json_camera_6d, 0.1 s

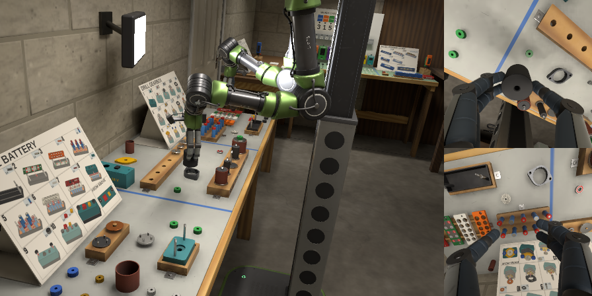R 31 -258 1883, -8 93 36, -29 33 -90, 60, tips 0 -39 145, 12 38 147, -12 38 147. L -102 13 1286, -8 93 35, -23 -36 90, 41, tips 0 29 145, 12 -29 146, -12 -29 147. Base. Camera 648, 8 -93 -36
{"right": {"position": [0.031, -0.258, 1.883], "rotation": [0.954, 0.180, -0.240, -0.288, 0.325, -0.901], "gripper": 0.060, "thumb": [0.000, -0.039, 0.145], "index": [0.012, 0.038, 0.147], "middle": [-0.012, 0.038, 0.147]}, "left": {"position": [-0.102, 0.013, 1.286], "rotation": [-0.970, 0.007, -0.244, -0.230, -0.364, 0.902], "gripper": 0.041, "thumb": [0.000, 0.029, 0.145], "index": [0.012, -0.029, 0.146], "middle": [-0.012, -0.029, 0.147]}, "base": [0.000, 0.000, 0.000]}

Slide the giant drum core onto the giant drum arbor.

{"right": {"position": [0.031, -0.258, 1.883], "rotation": [0.954, 0.181, -0.239, -0.288, 0.326, -0.901], "gripper": 0.060, "thumb": [0.000, -0.039, 0.146], "index": [0.012, 0.038, 0.147], "middle": [-0.012, 0.038, 0.147]}, "left": {"position": [-0.056, -0.007, 1.346], "rotation": [-0.976, 0.000, -0.220, -0.204, -0.375, 0.904], "gripper": 0.026, "thumb": [0.000, 0.017, 0.142], "index": [0.012, -0.019, 0.144], "middle": [-0.012, -0.018, 0.144]}, "base": [0.000, 0.000, 0.000]}
